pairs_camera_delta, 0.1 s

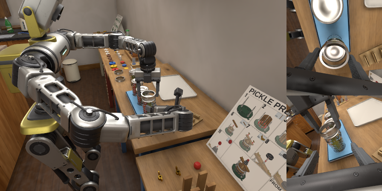R 62 52 776, -30 -12 94, 95 2 31, 82. L 24 -9 855, 3 87 50, 100 1 -8, 72. Base. Camera 1413, -3 -86 -50

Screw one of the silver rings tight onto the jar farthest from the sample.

R: position x=-4 y=+15 z=+33 rotation rx=+8.2 ry=-0.9 rz=-10.0 | L: position x=+0 y=+0 z=+0 grip=-10 | base forward=+0 left=+0 turn_left=+0.0
